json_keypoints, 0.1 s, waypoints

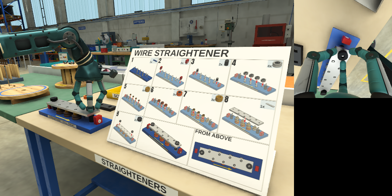R 553 -15 73, -9 -2 -100, -98 -14 10, 38, tips 0 -27 153, 24 14 152, -24 14 152. Base. Camera 314 -684 295, 57 77 -28, 80 -60 -5
{"arm": {"points": [564.2, -12.7, 192.7, 581.2, -10.5, 70.4, 524.4, -18.8, 76.0], "thumb": [0.0, -26.9, 152.7], "index": [23.6, 13.6, 152.0], "middle": [-23.5, 13.6, 152.0]}, "base": [0.0, 0.0, 0.000]}

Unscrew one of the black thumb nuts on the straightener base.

{"arm": {"points": [565.0, -12.2, 193.1, 581.8, -10.4, 70.9, 524.8, -17.8, 76.6], "index": [24.2, 13.9, 152.2], "middle": [-23.5, 13.4, 151.9]}}
